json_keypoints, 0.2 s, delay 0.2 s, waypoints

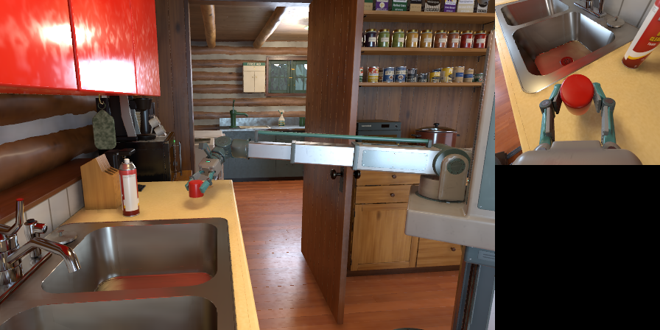R 813 459 997, -3 86 -50, 100 3 0, 50. Base. Camera 133 1309 1300, 47 -86 -20, -88 -48 0
{"arm": {"points": [816.6, 355.4, 1058.0, 778.1, 457.7, 997.4, 847.9, 460.1, 997.4]}, "base": [0.0, 0.0, 0.000]}

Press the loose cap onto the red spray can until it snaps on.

{"arm": {"points": [837.6, 395.0, 1157.8, 834.6, 503.3, 1098.1, 892.9, 488.1, 1098.0]}, "base": [0.3, 0.1, 0.001]}
